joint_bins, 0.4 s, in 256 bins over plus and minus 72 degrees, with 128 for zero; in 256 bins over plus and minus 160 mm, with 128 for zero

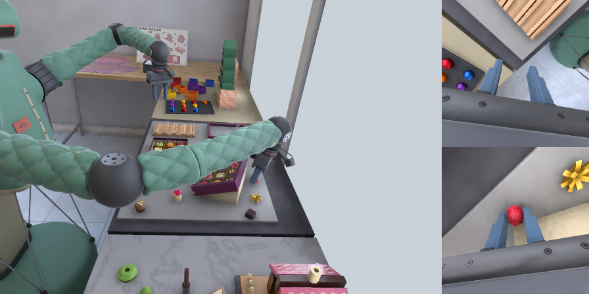R joints 93 25 -92 62 103 -96 66, 968 -150 854, -18 9 -98, -47 -88 0, 26. L joints 125 65 -111 128 -73 90 1, 579 306 960, 0 0 -100, -86 -51 0, 40. Torso joints 475. Base. Camera 745 -923 1428, 10 86 -50, 99 -6 9

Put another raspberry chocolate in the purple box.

133 127 131 126 130 121 129 58 128 128 128 128 128 128 128 93 130 128 128 128
